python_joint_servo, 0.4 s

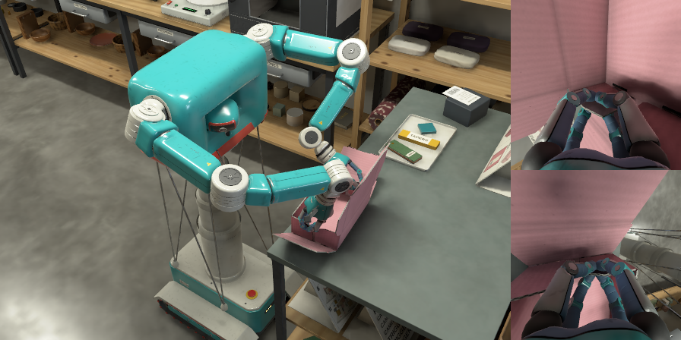R joints 77 23 -72 64 89 -102 -83, 472 -113 55, -32 -15 -94, -73 67 14, 1, tips 0 -7 122, 7 0 123, 0 7 122, -8 0 123. L joints 91 33 -112 113 24 -79 172, 512 115 57, 80 4 -60, -38 -73 -57, 0, tips 0 6 121, 7 0 122, 0 -8 122, -8 0 122. Torso joints 424. Base. Camera 1051 -1045 1206, -48 59 -65, 80 59 -6
right.servo_j([1.349, 0.399, -1.250, 1.117, 1.561, -1.784, -1.444])
right.gripper.move(0.001)
right.move_thumb(0.000, -0.007, 0.122)
right.move_index(0.007, 0.000, 0.123)
right.move_middle(0.000, 0.007, 0.122)
right.move_ring(-0.008, 0.000, 0.123)
left.servo_j([1.585, 0.575, -1.949, 1.968, 0.422, -1.370, 3.008])
left.gripper.move(0.000)
left.move_thumb(0.000, 0.006, 0.121)
left.move_index(0.007, 0.000, 0.122)
left.move_middle(0.000, -0.008, 0.122)
left.move_ring(-0.008, 0.000, 0.122)
torso.move(0.424)
base.move(0.000, 0.000, 0.000)

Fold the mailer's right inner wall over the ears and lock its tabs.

right.servo_j([1.353, 0.394, -1.255, 1.119, 1.562, -1.795, -1.431])
right.gripper.move(0.000)
right.move_thumb(0.000, 0.022, 0.096)
right.move_index(-0.034, -0.003, 0.075)
right.move_middle(0.000, -0.030, 0.081)
right.move_ring(0.032, -0.004, 0.081)
left.servo_j([1.587, 0.577, -1.949, 1.980, 0.419, -1.378, 3.009])
left.move_thumb(0.000, -0.022, 0.097)
left.move_index(-0.033, 0.000, 0.078)
left.move_middle(0.000, 0.031, 0.079)
left.move_ring(0.031, -0.001, 0.080)
base.move(0.050, 0.000, 0.000)
